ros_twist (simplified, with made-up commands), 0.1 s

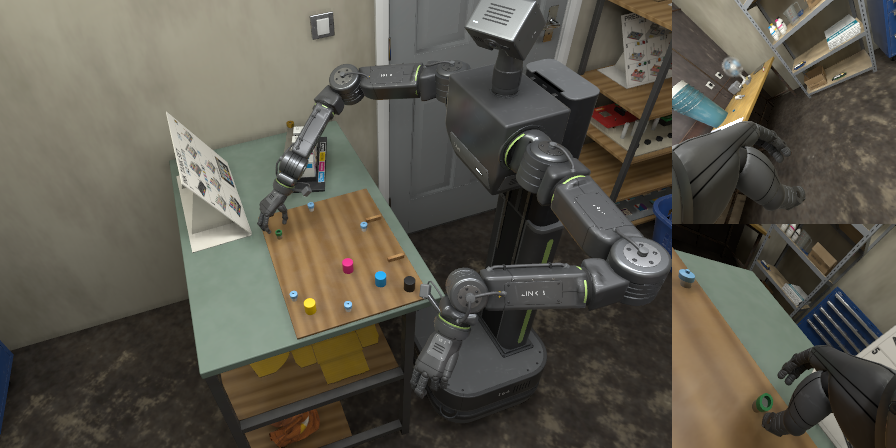R 630 -220 66, 0 0 -100, 97 26 0, 43, tips 12 11 105, 20 67 105, 6 67 105, -9 34 56, -18 33 50. L 472 488 230, 0 0 -100, -82 -57 0, 39, tips 13 -13 105, 20 -65 106, 6 -65 105, -9 -34 56, -18 -33 50. Base. Camera 732 930 1127, -18 -70 -69, -95 31 -7

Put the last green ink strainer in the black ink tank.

right_twist: {linear: {x: 0.000, y: 0.000, z: 0.000}, angular: {x: 0.00, y: 0.00, z: 0.00}}
right_gripper: {position: 0.043}
right_thumb: {thumb_x: 0.000, thumb_y: 0.000, thumb_z: 0.000}
right_index: {index_x: 0.000, index_y: 0.000, index_z: 0.000}
right_middle: {middle_x: 0.000, middle_y: 0.000, middle_z: 0.000}
right_ring: {ring_x: 0.000, ring_y: 0.000, ring_z: 0.000}
right_little: {little_x: 0.000, little_y: 0.000, little_z: 0.000}
left_twist: {linear: {x: -0.003, y: -0.003, z: 0.003}, angular: {x: 0.00, y: 0.00, z: 0.00}}
left_gripper: {position: 0.039}
left_thumb: {thumb_x: 0.000, thumb_y: 0.000, thumb_z: 0.000}
left_index: {index_x: 0.000, index_y: 0.000, index_z: 0.000}
left_middle: {middle_x: 0.000, middle_y: 0.000, middle_z: 0.000}
left_ring: {ring_x: 0.000, ring_y: 0.000, ring_z: 0.000}
left_little: {little_x: 0.000, little_y: 0.000, little_z: 0.000}
cmd_vel: {linear: {x: 0.000, y: 0.000}, angular: {z: 0.00}}
